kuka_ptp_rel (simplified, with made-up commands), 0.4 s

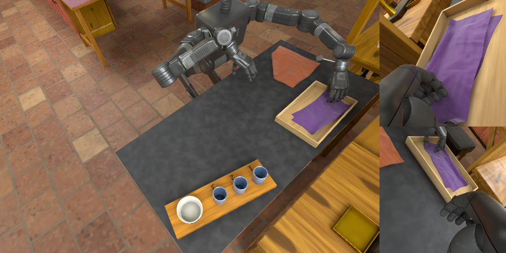R joints 111 68 -68 133 -87 82 -140, 381 -199 176, 0 1 -100, 88 47 0, 70, tips 15 4 125, 21 89 126, 3 89 126, -13 90 122, -27 92 108. L joints 96 25 -87 54 104 -52 -26, 700 109 26, 5 -7 -100, -65 75 -9, 39, tips 15 -21 124, 21 -74 125, 4 -74 125, -12 -73 122, -28 -75 109. Torso joints 197. Base. Camera 889 -853 892, -50 30 -81, 63 77 -10

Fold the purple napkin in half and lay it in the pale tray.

R: GRIP(70.0)
L: PTP_REL {A1 0.47, A2 -1.23, A3 -0.51, A4 -1.30, A5 -0.39, A6 -1.19, A7 0.34}
L: GRIP(24.9)
L: SET_thumb({thumb_x 0.1, thumb_y -6.0, thumb_z 0.1})
L: SET_index({index_x 0.0, index_y 5.3, index_z 0.0})
L: SET_middle({middle_x 0.0, middle_y 6.4, middle_z 0.0})
L: SET_ring({ring_x 0.0, ring_y 8.1, ring_z 0.0})
L: SET_little({little_x 0.3, little_y 7.8, little_z 0.0})
